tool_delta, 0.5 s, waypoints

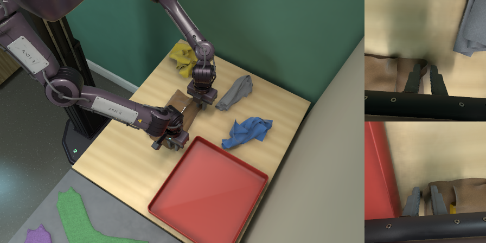R -7 1135 519, 5 100 -3, -85 6 53, 19. L 103 1135 702, 5 100 -3, 85 -6 -53, 17. Base. Camera 1957, 2 88 48, 100 -2 0

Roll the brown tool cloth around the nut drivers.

R500502501500500500489 L500497502501499500488 B500500500
